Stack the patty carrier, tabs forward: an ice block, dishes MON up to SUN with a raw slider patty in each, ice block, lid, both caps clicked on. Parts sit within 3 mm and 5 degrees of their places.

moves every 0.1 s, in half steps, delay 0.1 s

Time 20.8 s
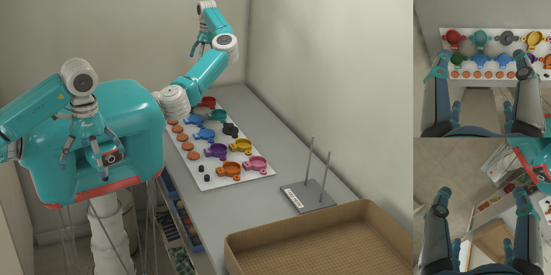C532 R432648468500600500589500546126t500427623i572500623m500572623r428500623e373628446 L504679704500600500591500458126t500573623i573500623m500427623r427500623e521643636

hold
hold
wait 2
L499496502
hold
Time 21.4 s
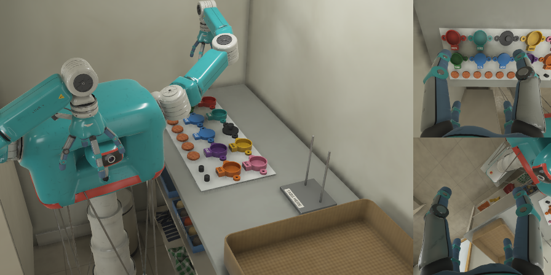C532 R432648468500600500589500546126t500427623i572500623m500572623r428500623e373628446 L504679705500600500591500458126t500573623i573500623m500427623r427500623e521643636

hold
hold
L496520500t500492500i491500500m500509500r509500500
L490544501t500488500i488500500m500512500r512500500
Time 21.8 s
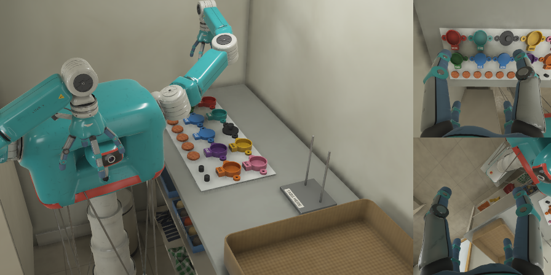C532 R432648468500600500589500546126t500427623i572500623m500572623r428500623e373628446 L504679705500600500591500458126t500572623i572500623m500428623r428500623e521643636

L486568501t500489500i489500500m500511500r511500500
L483584502499498502500t500491499i490500499m500510499r510500499
L481592501t500494500i489500500m500511500r511500500
L478594502t500495500i496500500m500504500r504500500
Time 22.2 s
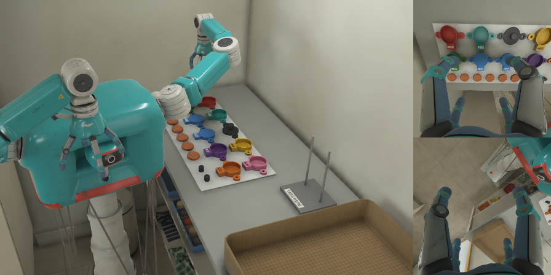C532 R432648468500600500589500546126t500427623i572500623m500572623r428500623e373629446 L500698705500600500591500459099t500557623i555500623m500445623r445500623e523647636

L478594502t500495500i495500500m500505500r505500500
L480594503i499500500m500501500r501500500
L480594503t500496501i486500500m500514500r514500500
L481592501t500501500i498500500m500502500r502500500
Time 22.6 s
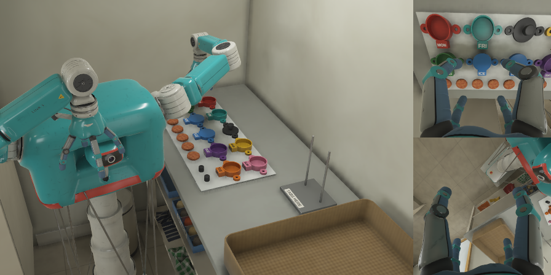C532 R432648468500600500589500546126t500427623i572500623m500572623r428500623e373629446 L497716705500600500591500459091t500552623i552500623m500448623r448500623e522651638

L482582499t500497500i494500500m500506500r506500500
L486564501t500498500i504500500m500496500r496500500
L490540501t500498500
L496520500
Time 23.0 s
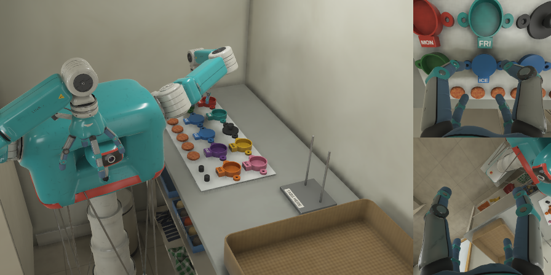C532 R432648468500600500589500546126t500427623i572500623m500572623r428500623e373629446 L493733705500600500591500459084t500550624i547500624m500453624r453500624e519657641

L500508500
hold
hold
L499498502
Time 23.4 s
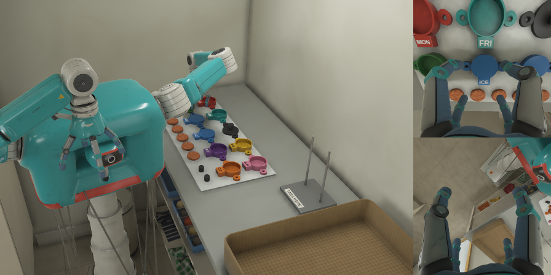C532 R432648468500600500589500546126t500427623i572500623m500572623r428500623e373628446 L493735705500600500591500459086t500550624i550500623m500450623r450500623e519658641

hold
hold
L499518497
L498540495
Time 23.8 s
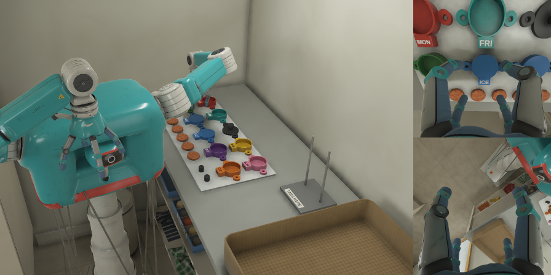C532 R432648468500600500589500546126t500427623i572500623m500572623r428500623e373628446 L493737705499600500591500459086t500550624i550500623m500450623r450500623e519658642

L498560492500502500500
L498570492
L498566495
L499554497
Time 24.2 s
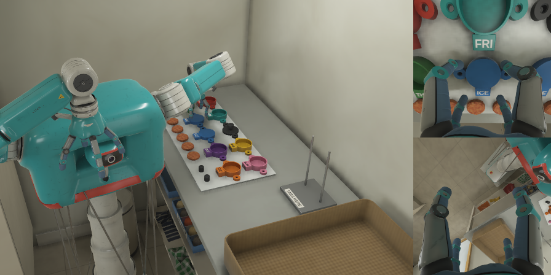C532 R432648468500600500589500546126t500427623i572500623m500572623r428500623e373629446 L493749703500600500591500458086t500550624i550500623m500450623r450500623e517663643

L500534500
L498518499
L500506500
hold
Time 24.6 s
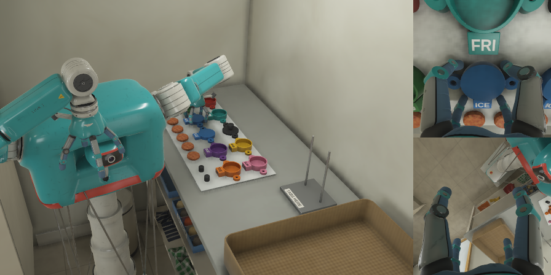C532 R432648468500600500589500546126t500427623i572500623m500572623r428500623e373628446 L492756703499600500591500458086t500550624i550500623m500450623r450500623e515667644

hold
Lt500496500i496500500m500504500r504500500
Lt500488500i489500500m500511500r511500500
Li489500500m500511500r511500500
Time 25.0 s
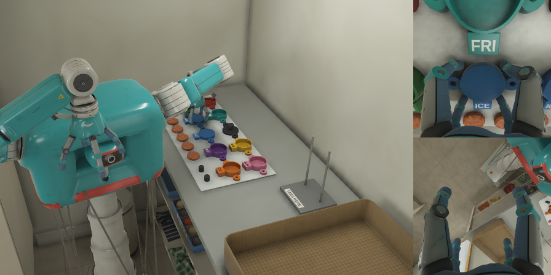C532 R432648468500600500589500546126t500427623i572500623m500572623r428500623e373628446 L492756703499600500591500458082t500547624i548500623m500452623r452500623e515667644

Lt500497500i496500500m500504500r504500500
Lt500497499i493500499m500508499r508500499
Lt500488496i481500495m500520495r520500495
Lt500479494i470500490m500531490r530500490
